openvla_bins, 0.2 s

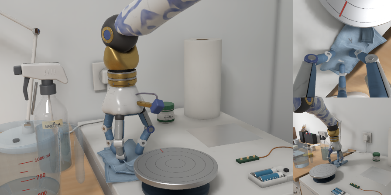R -45 116 719, 3 97 26, -93 12 -34, 40, tips 0 -28 147, 24 14 146, -24 14 147. Camera 308, -3 -97 -25

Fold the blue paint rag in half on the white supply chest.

128 129 128 128 128 128 71 128 128 128 128 128 128 128 128 128
